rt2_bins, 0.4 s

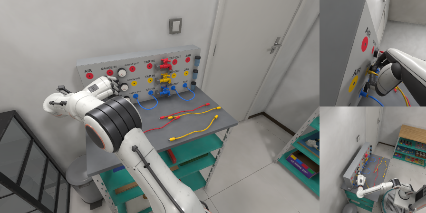R 766 67 136, 47 -58 -66, 2 -74 67, 0, tips 25 53 154, 26 82 156, 9 64 89, -15 61 79, -32 60 72. Base. Head -23 38. Camera 20 123 586, 72 -31 -62, -40 -92 0

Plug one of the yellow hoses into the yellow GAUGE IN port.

0 129 128 127 129 123 125 255 129 135 123 130 120 122 128 128 128 128 128 128 128 128 128 128 128 128 128 128
